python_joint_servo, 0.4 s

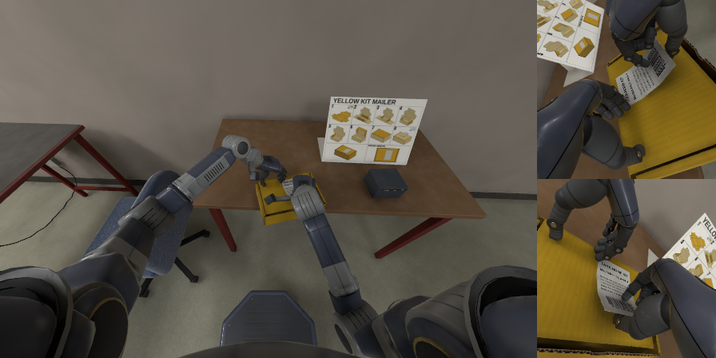R joints -19 6 -5 109 155 73 -156, 486 -114 95, 20 -12 -97, 98 -5 20, 10, tips 15 29 125, 15 65 125, 7 44 74, -10 40 66, -21 39 60. L joints 17 55 -64 67 69 -65 -36, 547 -16 91, 0 -1 -100, -31 95 -1, 53, tips 16 -14 124, 21 -83 125, 4 -80 125, -12 -84 122, -28 -86 110. Torso joints 609. Base. Head 0 52. Camera 107 0 664, 62 0 -78, 0 -100 0
right.servo_j([-0.338, 0.111, -0.083, 1.902, 2.697, 1.279, -2.724])
right.gripper.move(0.010)
right.move_thumb(0.015, 0.029, 0.125)
right.move_index(0.015, 0.065, 0.125)
right.move_middle(0.007, 0.044, 0.074)
right.move_ring(-0.010, 0.040, 0.066)
right.move_little(-0.021, 0.039, 0.060)
left.servo_j([0.300, 0.963, -1.121, 1.177, 1.207, -1.135, -0.632])
left.gripper.move(0.053)
left.move_thumb(0.016, -0.014, 0.124)
left.move_index(0.021, -0.083, 0.125)
left.move_middle(0.004, -0.080, 0.125)
left.move_ring(-0.012, -0.084, 0.122)
left.move_little(-0.028, -0.086, 0.110)
torso.move(0.609)
base.move(0.000, 0.000, 0.000)
head.move(-0.001, 0.899)

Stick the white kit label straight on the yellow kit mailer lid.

right.servo_j([-0.348, 0.082, -0.092, 1.934, 2.683, 1.289, -2.710])
right.gripper.move(0.017)
right.move_thumb(0.015, 0.024, 0.125)
right.move_index(0.015, 0.070, 0.125)
right.move_middle(0.007, 0.044, 0.073)
right.move_little(-0.021, 0.039, 0.059)
left.servo_j([0.299, 0.956, -1.123, 1.164, 1.207, -1.128, -0.642])
left.gripper.move(0.057)
left.move_thumb(0.015, -0.011, 0.124)
left.move_middle(0.004, -0.082, 0.125)
left.move_ring(-0.012, -0.083, 0.122)
